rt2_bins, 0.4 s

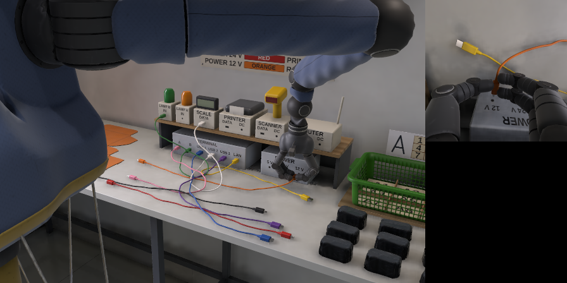R 762 -457 37, 12 3 -99, 0 100 3, 5, tips 0 -16 158, 15 11 159, -15 12 160. Base. Camera -550 -763 662, 85 39 -35, 42 -91 0

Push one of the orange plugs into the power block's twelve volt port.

0 138 126 127 128 128 128 255 128 128 128 128 128 128 128 128 128 128 128 128
